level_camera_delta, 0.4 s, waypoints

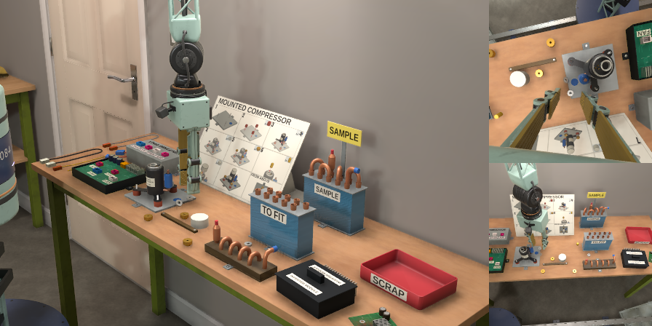R -149 693 1699, -1 100 0, -37 0 93, 56. Base. Camera 1458, 0 35 94, 100 0 0

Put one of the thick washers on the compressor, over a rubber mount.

R500502500500500499500 B500500500
